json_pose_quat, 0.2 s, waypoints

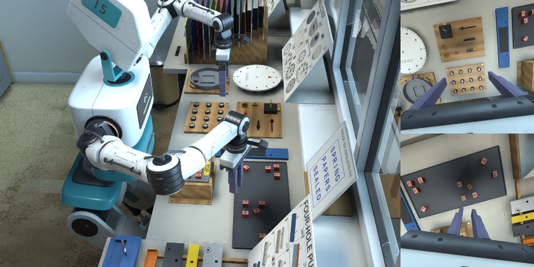R 454 -163 865, 0 1 -100, -38 -92 0, 25. L 380 320 947, 0 0 -100, 0 -100 0, 128. Base. Camera 518 -1254 1958, -12 77 -62, 99 12 -5
{"right": {"position": [0.454, -0.163, 0.865], "rotation": [0.002, -0.981, 0.194, 0.003], "gripper": 0.025}, "left": {"position": [0.380, 0.320, 0.947], "rotation": [0.000, 1.000, 0.000, 0.001], "gripper": 0.128}, "base": [0.000, 0.000, 0.000]}

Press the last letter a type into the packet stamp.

{"right": {"position": [0.491, -0.178, 0.846], "rotation": [-0.001, -0.931, 0.365, 0.000]}, "left": {"position": [0.380, 0.320, 0.946]}}
